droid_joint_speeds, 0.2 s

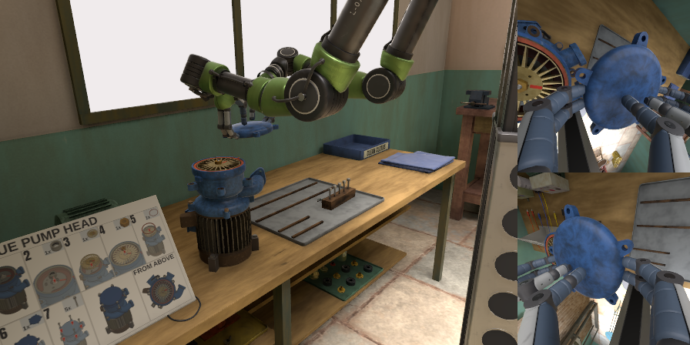R joints 9 15 93 66 -95 109, 583 -134 386, 8 43 -90, -19 -88 -44, 50, tips 0 -34 145, 12 33 147, -12 33 146. L joints -9 24 80 65 -89 105, 597 -26 377, -2 -43 -90, -4 -90 44, 50, tips 0 34 145, 12 -33 146, -12 -33 146. Torso joints 824. Base. Camera 0 908 592, 47 -83 -31, -87 -48 -4

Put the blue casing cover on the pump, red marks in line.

[0.00, 0.01, -0.01, 0.00, 0.00, 0.00, 0.72, 0.000, 0.000, 0.000, 0.000, 0.000, 0.000, 0.000, 0.000, 0.000, 0.00, 0.01, -0.01, 0.00, 0.00, 0.00, 0.72, 0.000, 0.000, 0.000, 0.000, 0.000, 0.000, 0.000, 0.000, 0.000, 0.000, 0.002, 0.011, 0.00]
